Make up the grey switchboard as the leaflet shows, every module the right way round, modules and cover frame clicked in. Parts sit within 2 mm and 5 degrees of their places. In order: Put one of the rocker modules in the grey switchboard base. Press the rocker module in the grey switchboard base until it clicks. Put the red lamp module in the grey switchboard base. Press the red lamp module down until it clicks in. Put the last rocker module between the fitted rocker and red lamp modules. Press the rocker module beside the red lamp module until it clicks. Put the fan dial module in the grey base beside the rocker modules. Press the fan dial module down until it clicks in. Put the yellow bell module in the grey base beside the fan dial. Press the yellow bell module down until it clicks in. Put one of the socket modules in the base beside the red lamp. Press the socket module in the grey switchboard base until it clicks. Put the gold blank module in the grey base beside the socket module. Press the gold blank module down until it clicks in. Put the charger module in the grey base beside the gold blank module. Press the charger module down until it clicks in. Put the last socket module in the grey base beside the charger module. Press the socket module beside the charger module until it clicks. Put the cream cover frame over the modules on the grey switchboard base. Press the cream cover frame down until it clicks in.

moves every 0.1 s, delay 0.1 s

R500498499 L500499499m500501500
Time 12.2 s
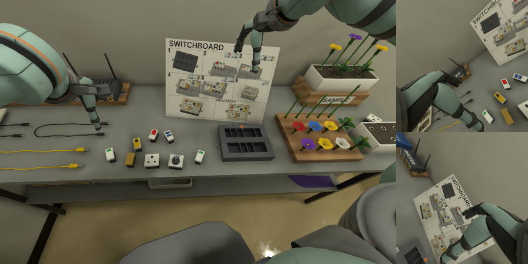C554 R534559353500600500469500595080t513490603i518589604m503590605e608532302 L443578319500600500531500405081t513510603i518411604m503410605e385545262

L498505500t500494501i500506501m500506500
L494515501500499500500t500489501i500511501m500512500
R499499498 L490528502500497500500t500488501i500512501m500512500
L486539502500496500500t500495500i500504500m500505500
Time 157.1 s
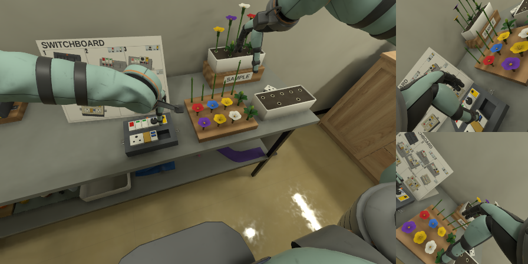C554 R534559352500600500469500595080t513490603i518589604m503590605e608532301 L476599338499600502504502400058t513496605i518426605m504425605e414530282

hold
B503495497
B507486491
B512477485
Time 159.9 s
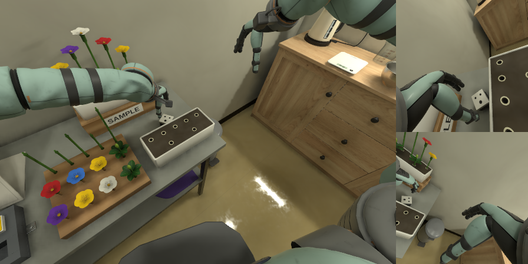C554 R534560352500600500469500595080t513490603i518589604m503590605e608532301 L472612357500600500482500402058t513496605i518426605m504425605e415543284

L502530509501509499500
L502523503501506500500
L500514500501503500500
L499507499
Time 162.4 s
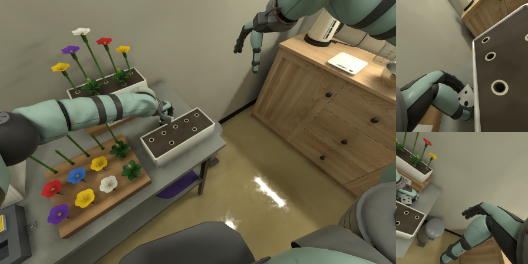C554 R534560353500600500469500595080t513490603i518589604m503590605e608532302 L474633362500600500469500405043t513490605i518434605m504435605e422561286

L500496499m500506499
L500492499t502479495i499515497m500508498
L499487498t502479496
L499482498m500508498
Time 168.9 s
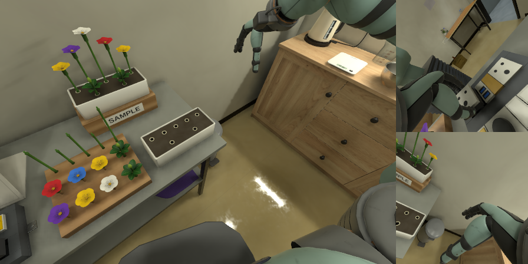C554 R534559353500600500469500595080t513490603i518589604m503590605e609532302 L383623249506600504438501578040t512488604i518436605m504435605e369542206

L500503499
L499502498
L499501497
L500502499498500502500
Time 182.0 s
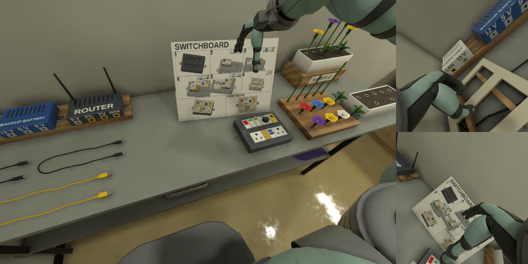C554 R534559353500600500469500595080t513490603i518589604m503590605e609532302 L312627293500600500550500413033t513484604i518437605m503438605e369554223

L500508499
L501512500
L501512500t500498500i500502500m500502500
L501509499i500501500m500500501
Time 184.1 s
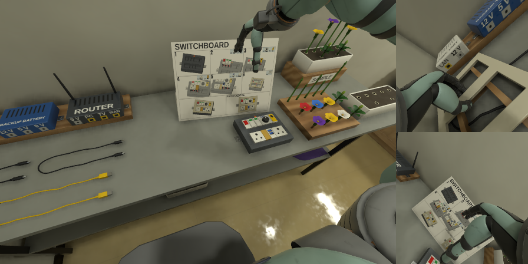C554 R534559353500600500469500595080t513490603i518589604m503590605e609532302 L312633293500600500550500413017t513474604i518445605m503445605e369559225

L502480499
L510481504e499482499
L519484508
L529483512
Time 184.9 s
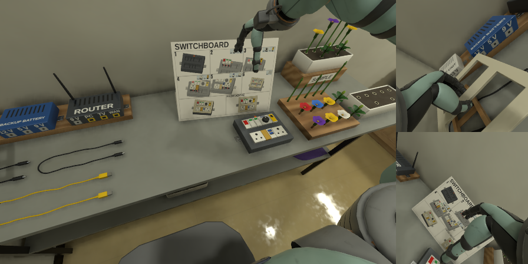C554 R534559353500600500469500595080t513490603i518589604m503590605e609532302 L328620300499600500551500414016t513475604i517445605m503446605e369543221

L505497501
hold
hold
hold
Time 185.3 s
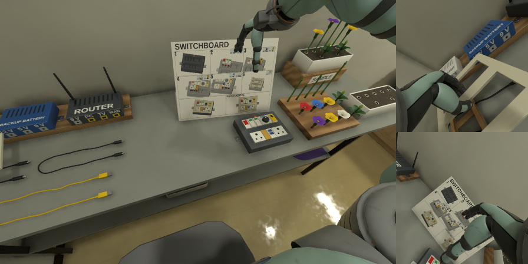C554 R534559353500600500469500595080t513490603i518589604m503590605e609532302 L330619301499600500551500414016t513475604i517445605m503446605e369541221

B499497499
B498491498
B497485496
B496479494
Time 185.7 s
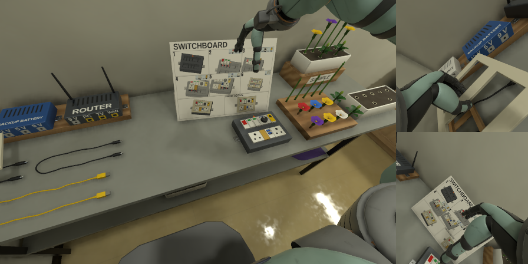C554 R534559353500600500469500595080t513490603i518589604m503590605e610532302 L331620301500600500551500414016t513475604i517445605m503446605e371541221

B495473492
B494467491
B493461489
B491456488
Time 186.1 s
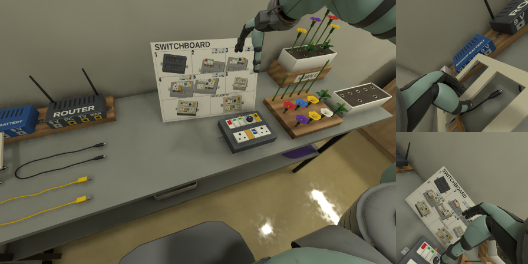C554 R534559353500600500469500595080t513490603i518589604m503590605e607532302 L331619301499600500551500414016t513475604i517445605m503446605e368541220

B490452486
Lt500487496m500505499 B489448485
B488444484
B488440483
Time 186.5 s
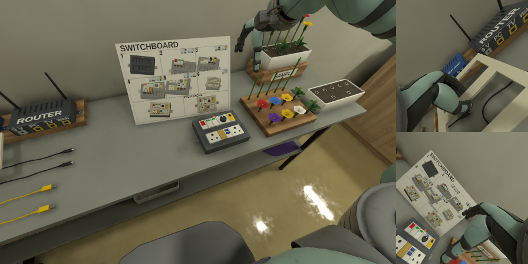C554 R534559352500600500469500595080t513490603i518589604m503590605e606532302 L330619301499600500551500414016t513475604i517445605m503446605e366541219

B487437482
L502497500 B487435482
B486433481
B486431480
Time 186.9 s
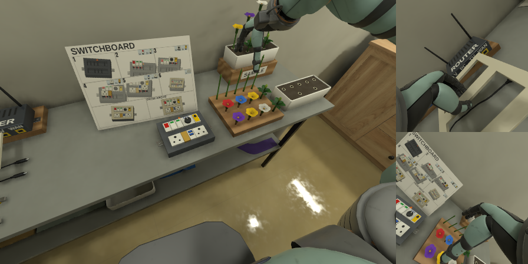C554 R534559352500600500469500595080t513490603i518589604m503590605e609532301 L330619301499600500551500414016t513474604i517445605m503445605e369541220

B485430480
B485429480
B486430480
B486431481
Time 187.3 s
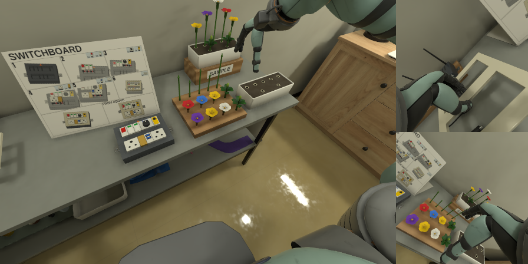C554 R534559352500600500469500595080t513490603i518589604m503590605e604532302 L330619301499600500551500414016t513474604i517445605m503445605e365541219

B486432481
B486434481
B487436482
B487439483
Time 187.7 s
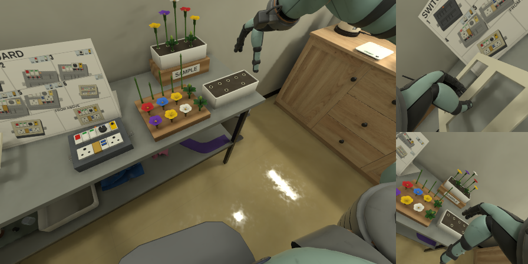C554 R534559352500600500469500595080t513490603i518589604m503590605e608532302 L330619301499600500551500414016t513474604i517445605m503445605e369541221

B488442484
B489446485
B490450486
B491455487
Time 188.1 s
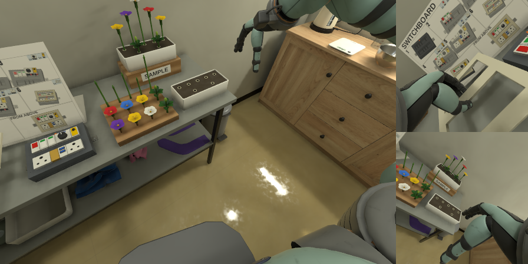C554 R534559353500600500469500595080t513490603i518589604m503590605e608532302 L330619301499600500551500414016t513474604i517445605m503445605e368541221

B492460488
B493466490
B494471492
B496477494
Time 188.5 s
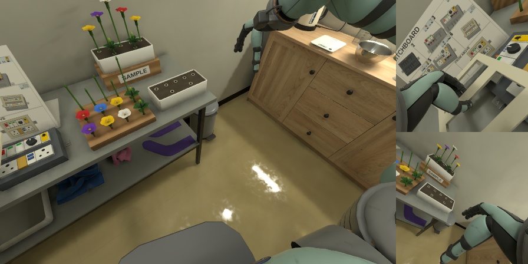C554 R534559353500600500469500595080t513490603i518589604m503590605e608532302 L330619301499600500551500414016t513474604i517445605m503445605e368541221

B497483495
B498489497
Lt499488496
hold
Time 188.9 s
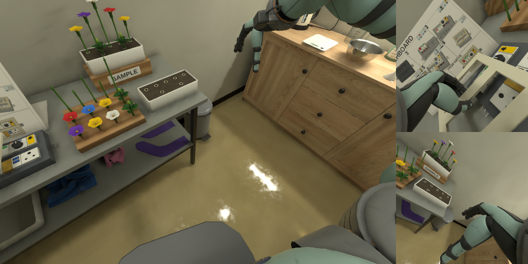C554 R534559353500600500469500595080t513490603i518589604m503590605e608532302 L330618301499600500551500414016t512474604i517445605m503445605e368541221

hold
hold
hold
hold
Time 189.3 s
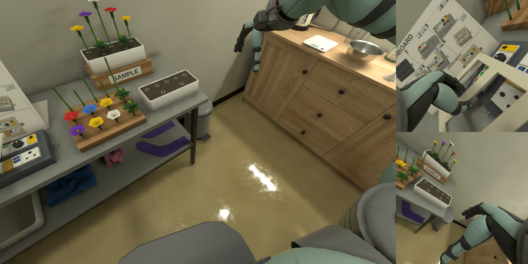C554 R534559353500600500469500595080t513490603i518589604m503590605e609532302 L330619301499600500551500414017t511475604i517446605m503445606e369541221

hold
hold
Lt502487497m501506498
hold
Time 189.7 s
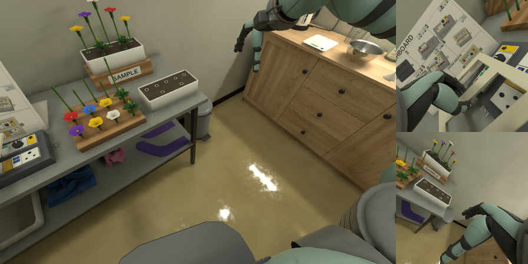C554 R534559353500600500469500595080t513490603i518589604m503590605e609532302 L330619301499600500551500414017t511475604i517446605m503445606e369541221

hold
L509498503500499500500
L519499508501498499500
L528500514502497499500
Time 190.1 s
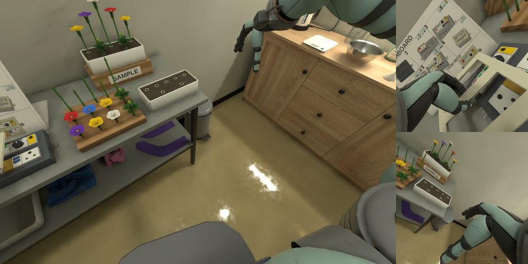C554 R534559353500600500469500595080t513490603i518589604m503590605e609532302 L334619303500600500553500415017t512475605i517446605m504446606e369541221

L535501521502495499500
L535503521502495498500
L530506518
L519508511501498499500
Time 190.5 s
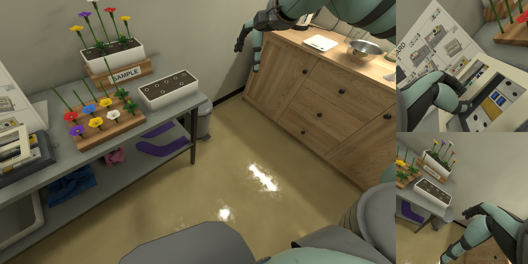C554 R534559353500600500469500595080t513490603i518589604m503590605e609532302 L348621312502600503558501418017t512475605i517446605m504446606e370542226

L508510504
L503507499500500500500
L501502499
hold
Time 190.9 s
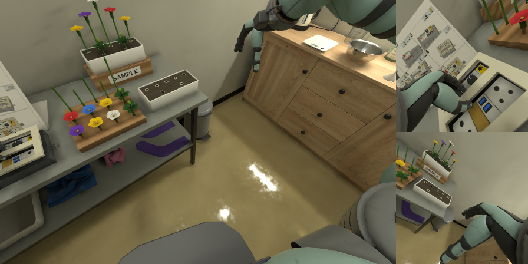C554 R534559352500600500469500595080t513490603i518589604m503590605e609532302 L350625313502600503558501419017t512475605i517446605m504446606e370544228

L501499499
hold
hold
hold
L501498499499498501500
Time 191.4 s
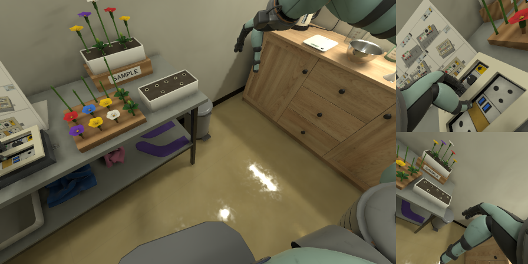C554 R534559352500600500469500595080t513490603i518589604m503590605e609532302 L350625313502600503558501419017t512475605i517446605m504446606e370544228

L502499500498497502500
L502500501498498502500
L501501500
L501501499
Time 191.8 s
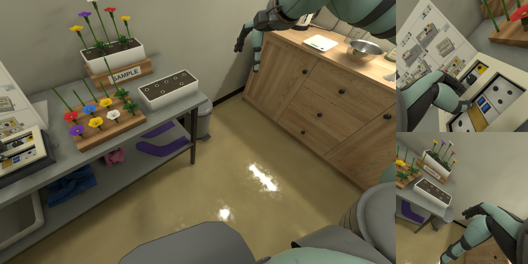C554 R534559353500600500469500595080t513490603i518589604m503590605e609532302 L350626313500600501561501420017t512475605i517446605m504446606e370545230

hold
hold
L500499499t501492498i500504499m500504499
L500500499t500499500i500501500m500501500
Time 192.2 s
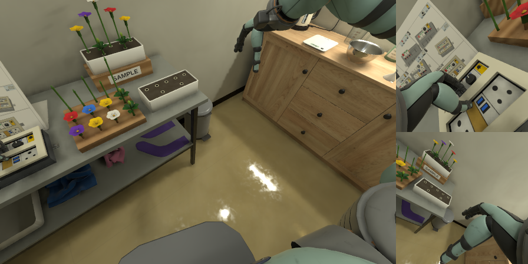C554 R534559352500600500469500595080t513490603i518589604m503590605e609532302 L350627313500600500561500421017t512475605i517446605m504446606e370545230

Lt500501500i500499500m500499500
Lt500501500i500498500m500498500
Lt500501500i500497500m500497500
L501499499t500502499i500496500m500496500
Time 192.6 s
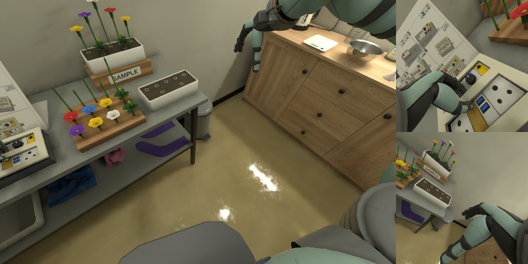C554 R534559353500600500469500595080t513490603i518589604m503590605e608532302 L350627313500600501561501421020t513478605i517445605m504445605e370545230

L501494499t500508499i500490500m500491500
L503488498t500513499i500483500m500484500
L508490494t500515500i500484500m500484500
L512495490t500510500i500492500m500491500
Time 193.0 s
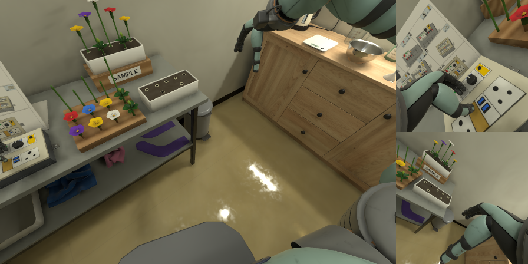C554 R534559353500600500469500595080t513490603i518589604m503590605e609532302 L351624313500600501561501421042t513487604i517432605m504433605e370543228

L514498487499499500500
L514498488
L509498493
L504499497
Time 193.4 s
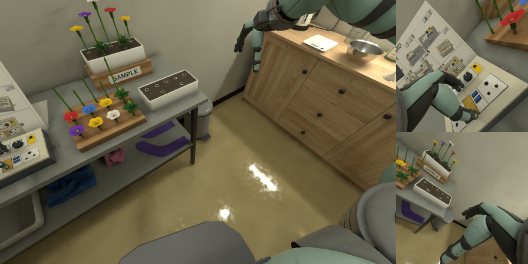C554 R534559353500600500469500595080t513490603i518589604m503590605e609532302 L356624308500600500561500421054t513494604i517427605m504427605e369542225

L501499499
hold
hold
L501502499
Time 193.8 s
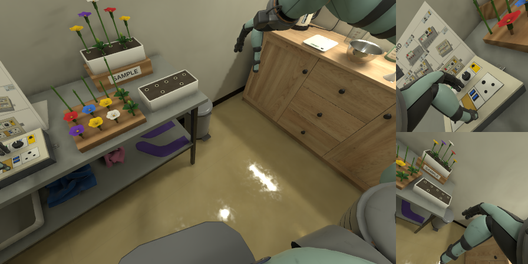C554 R534559353500600500469500595080t513490603i518589604m503590605e609532302 L357624308500600500561500421054t513494604i517427605m504427605e369542225

L501505499
L500506499
L500507499
L500506499e501501507
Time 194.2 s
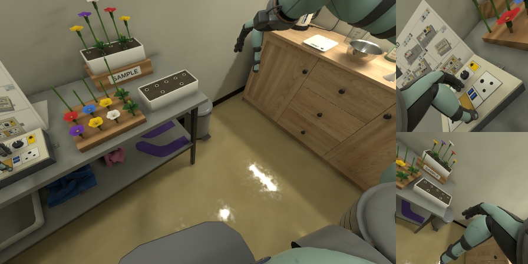C554 R534559353500600500469500595080t513490603i518589604m503590605e609532302 L357626308500600500561500421054t513494604i517427605m504427605e369543225

L501506499e501501506
L501508499500500500500
L500511499i501501501
L500511499m500500501
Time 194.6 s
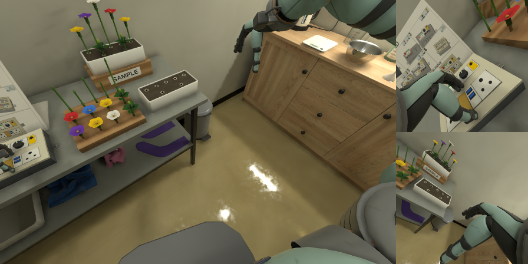C554 R534559353500600500469500595080t513490603i518589604m503590605e608532303 L356627309499600500561501421054t512494604i517427605m503427605e369544227

hold
Lt501500501
hold
L500509499
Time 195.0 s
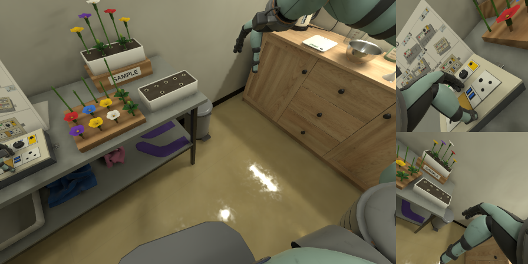C554 R534559353500600500469500595080t513490603i518589604m503590605e607532303 L356628309499600501562501421054t512494604i517427606m503428605e368544228

L500503499t502500501
L500494498500500501500t502503501i502497500m501496501
L500483496501500501500t502510500i502490500m501489501
L498472491t500515499i500485499m500485500
